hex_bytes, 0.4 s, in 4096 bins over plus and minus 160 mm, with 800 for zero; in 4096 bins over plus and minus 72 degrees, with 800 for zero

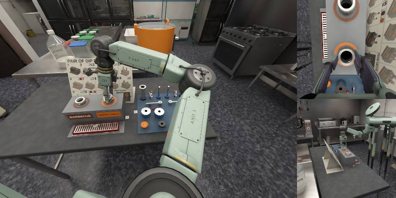R -218 370 419, -20 98 -1, -9 -1 100, 44. Base. Camera 1334, 0 69 72, 100 0 0

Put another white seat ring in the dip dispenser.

7E07FA89280780B801B58800800800
